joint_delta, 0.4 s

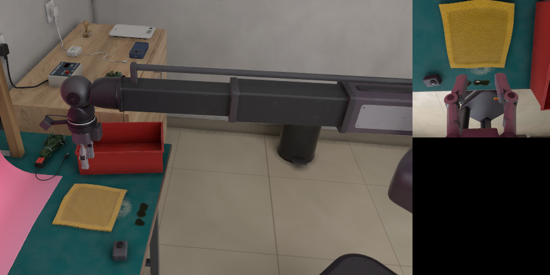R joints -48 233 226 0 -90 2, 675 700 908, 0 0 -100, 72 -70 0, 35. Torso joints 604. Camera -91 1018 1531, 60 -57 -57, -66 -75 6

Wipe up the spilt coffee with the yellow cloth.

T452
